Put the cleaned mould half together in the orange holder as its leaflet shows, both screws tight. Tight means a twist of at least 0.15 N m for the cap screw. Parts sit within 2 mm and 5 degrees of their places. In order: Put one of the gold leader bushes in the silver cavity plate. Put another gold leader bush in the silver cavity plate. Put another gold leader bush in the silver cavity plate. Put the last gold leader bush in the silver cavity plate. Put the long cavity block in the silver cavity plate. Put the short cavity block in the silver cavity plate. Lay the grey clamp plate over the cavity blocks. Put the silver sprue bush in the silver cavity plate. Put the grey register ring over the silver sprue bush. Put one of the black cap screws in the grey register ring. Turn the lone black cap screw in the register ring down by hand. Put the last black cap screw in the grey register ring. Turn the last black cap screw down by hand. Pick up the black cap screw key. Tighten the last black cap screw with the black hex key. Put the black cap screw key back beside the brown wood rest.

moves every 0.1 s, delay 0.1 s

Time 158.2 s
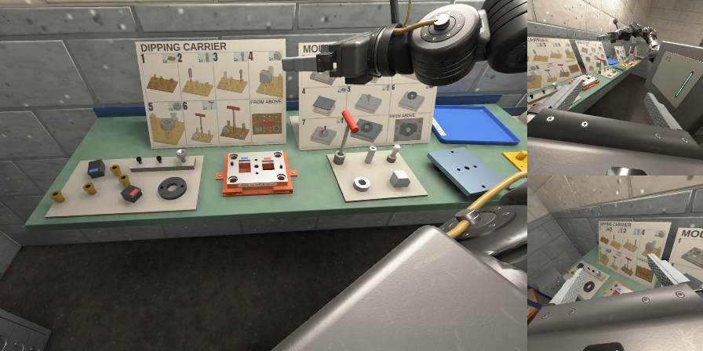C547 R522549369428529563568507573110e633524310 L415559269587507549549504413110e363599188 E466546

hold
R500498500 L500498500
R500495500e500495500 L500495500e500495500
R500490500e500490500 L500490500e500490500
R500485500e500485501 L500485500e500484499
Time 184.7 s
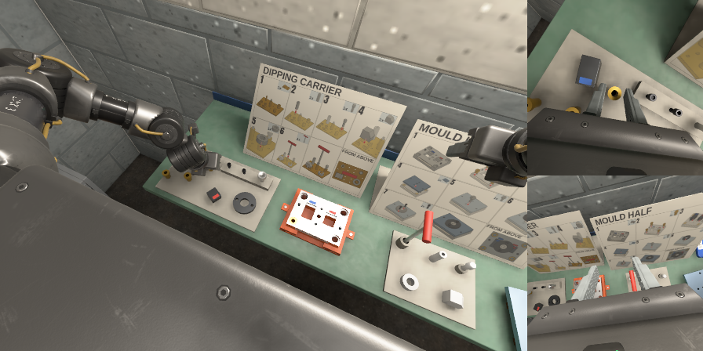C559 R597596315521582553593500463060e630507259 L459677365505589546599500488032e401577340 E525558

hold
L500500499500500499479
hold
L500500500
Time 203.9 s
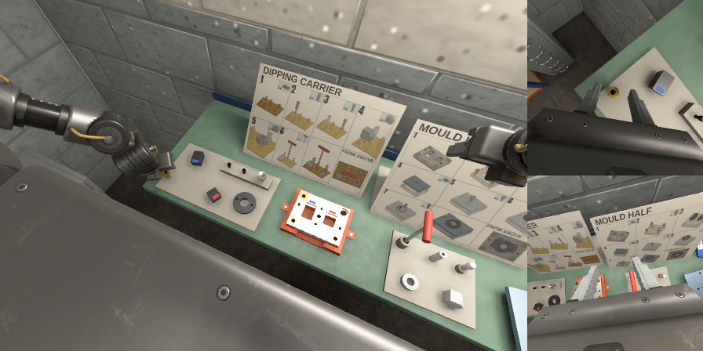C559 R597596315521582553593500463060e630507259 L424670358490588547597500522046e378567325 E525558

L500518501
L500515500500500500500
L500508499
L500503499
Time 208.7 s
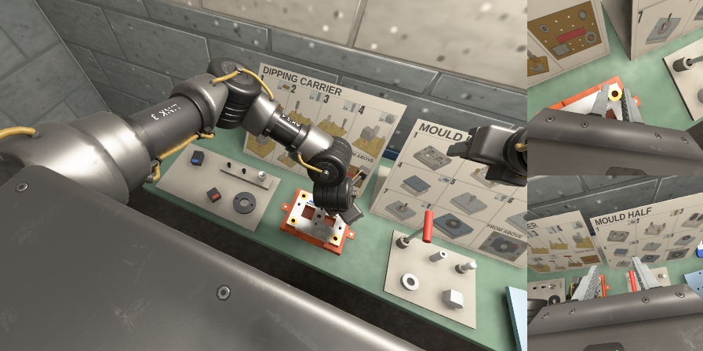C559 R597595315521582553593500463060e630507259 L563670323542588523547500412022e486582341 E525558

hold
L499500500
hold
hold
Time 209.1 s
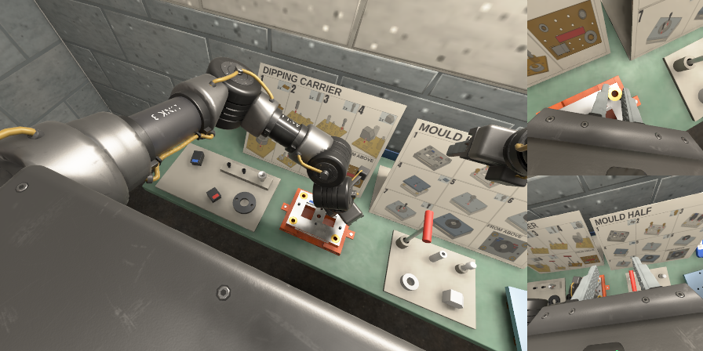C559 R597595315521582553593500463060e630507259 L563670323542588523547500412022e486583341 E525558

hold
L500502500
L500505500
L499506500
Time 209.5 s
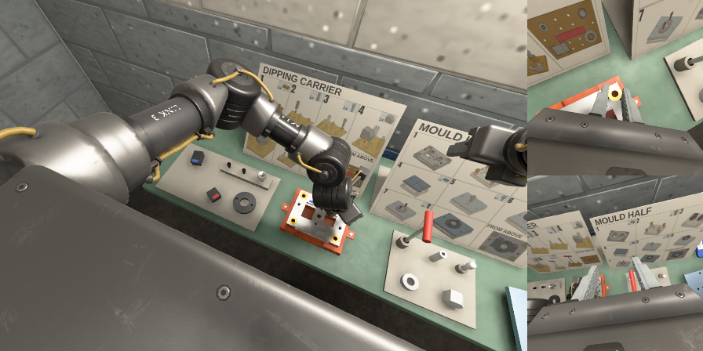C559 R597595315521582553593500463060e630507259 L563671323542588523547500412022e486583341 E525558

L499504500
L500502500
hold
hold
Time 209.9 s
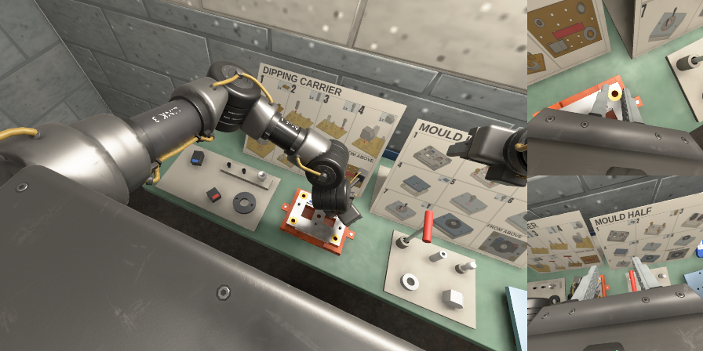C559 R597595315521582553593500463060e630507259 L563673323542588523547500412022e486584340 E525558

hold
L500502500
L500504500500500500510
L499504500500500500507
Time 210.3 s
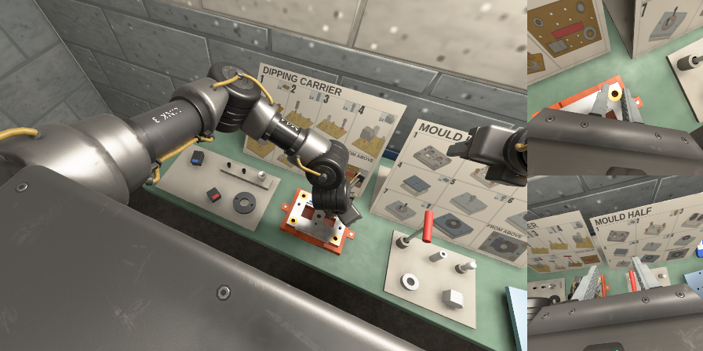C559 R597595315521582553593500463060e630507259 L563673323542588523547500412022e486584340 E525558

hold
hold
hold
hold
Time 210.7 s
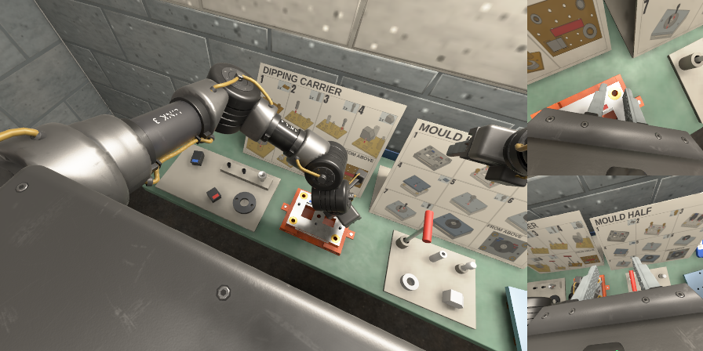C559 R597595315521582553593500463060e630507259 L563674323542588523547500412029e486585340 E525558

L498492501500499500500
L494485502499497500503
L487482506496493501500
L480483509494489501503
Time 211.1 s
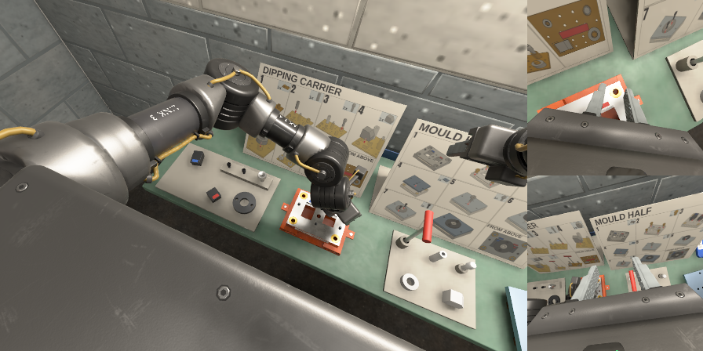C559 R597595315521582553593500463060e630507259 L561670323542588523549499413032e485583341 E525558

L472484512493484502500
L465488515491480503504
L459493518490476503500e473492513
L455498519489474503503e470494511
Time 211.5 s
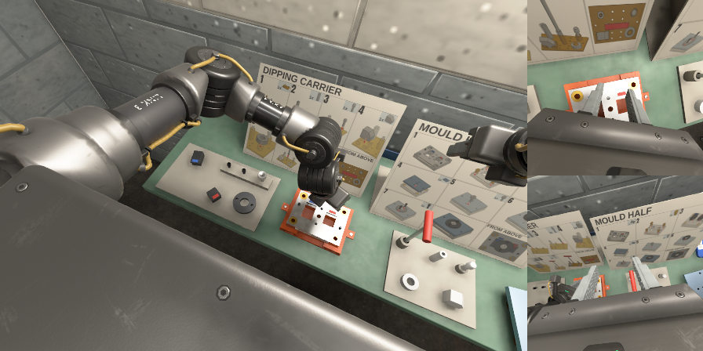C559 R597595315521582553593500463060e630507259 L548664329534592522570491429039e477580346 E525558

L453500520490473503500e468496510
L453501520491473503504
L453501520491472504500
L454501520492472504504
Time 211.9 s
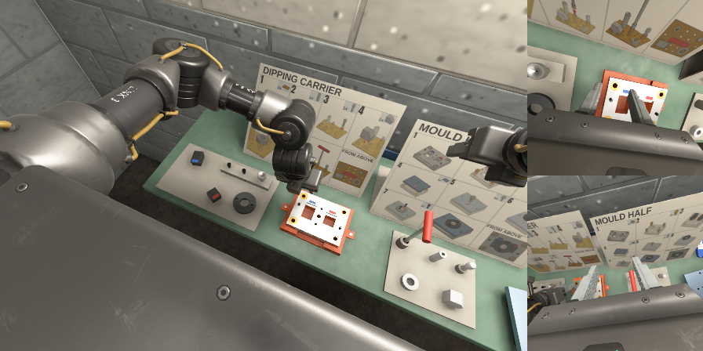C559 R597596315521582553593500463060e630507259 L529664337522596519592486463046e464578350 E525558

L454501519493472504500e472493505
L453500519494472505504e475483507
L453500520495472505500e476485505
L454500520496472505503e476486504
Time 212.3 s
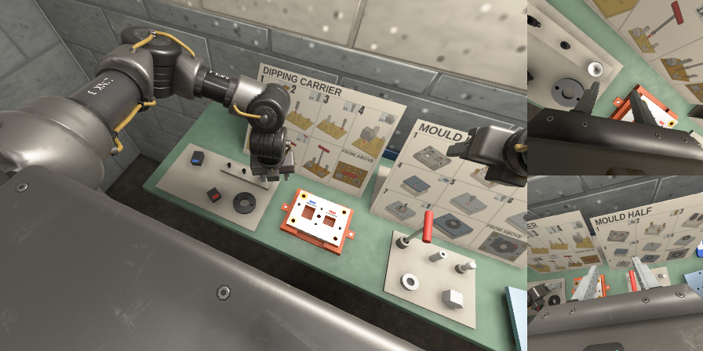C559 R597596315521582553593500463060e630507259 L509664346509598516599490505054e451575353 E525558

L454501519497472505500e479485503
L454500520498472505504e480482503
L453500520499471506500e479488501
L454499519500471506504e479491500
